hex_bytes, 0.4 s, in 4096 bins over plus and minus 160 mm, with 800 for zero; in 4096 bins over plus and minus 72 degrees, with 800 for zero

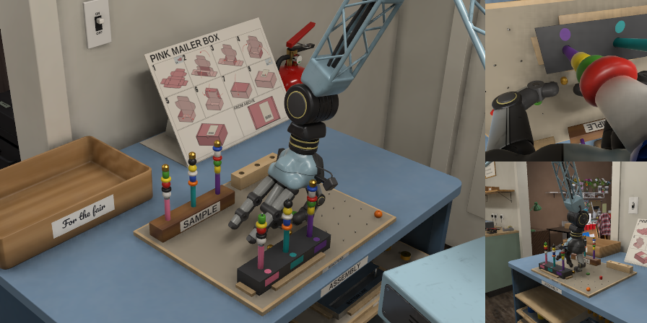R 107 878 1304, -13 99 -10, -79 -17 -59, 24, tips 0 -25 157, 30 123 158, 0 22 160, -30 125 157. Camera 919, 1 49 87, 100 -1 0

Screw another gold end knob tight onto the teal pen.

8007DA8F2800800800D81800800800800800800800800800800800800
